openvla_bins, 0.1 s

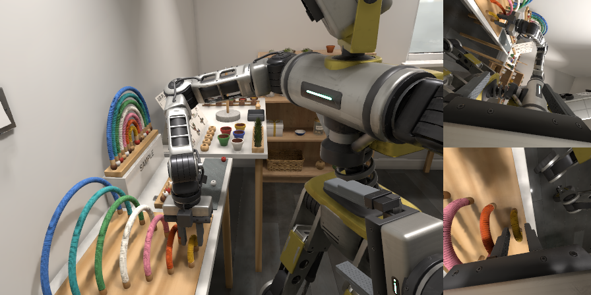R -75 235 743, 5 91 42, 99 0 -13, 31. L 154 105 373, -26 -15 96, -20 -96 -20, 110. Base. Camera 587, -5 -91 -42

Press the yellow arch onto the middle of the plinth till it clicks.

128 128 128 128 128 128 73 128 128 128 128 128 128 255 128 128 128
